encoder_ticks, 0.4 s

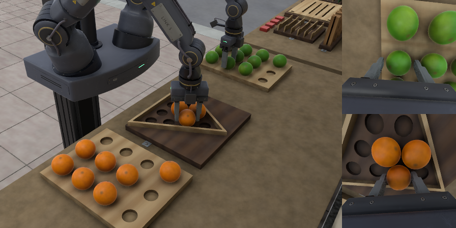R joints -31 55 -18 96 -7 37 75, 472 -53 51, 0 0 -100, 76 65 0, 56. L joints 22 31 -8 112 -27 30 -6, 379 380 50, 0 0 -100, -1 100 0, 70. Torso joints 543. Base. Camera 952 -806 701, -48 66 -58, 79 61 3
1694,2677,1839,3139,1972,2472,2898,56,2297,2399,1951,3323,1744,2391,1981,70,543,0,0,2048

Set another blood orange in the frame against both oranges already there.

1696,2679,1841,3139,1973,2468,2897,70,2298,2402,1951,3323,1744,2389,1981,53,543,0,0,2048
